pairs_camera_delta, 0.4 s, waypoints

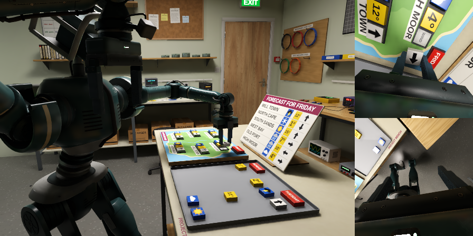R -116 -31 459, 2 98 22, -40 21 -89, 110. L 234 116 1108, 2 98 21, 95 -9 30, 35. Base. Camera 433, -2 -98 -22

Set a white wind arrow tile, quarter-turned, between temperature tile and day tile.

R: position x=+0 y=+0 z=+0 | L: position x=+0 y=+4 z=+41 rotation rx=+0.5 ry=+8.6 rz=+2.0 grip=-8
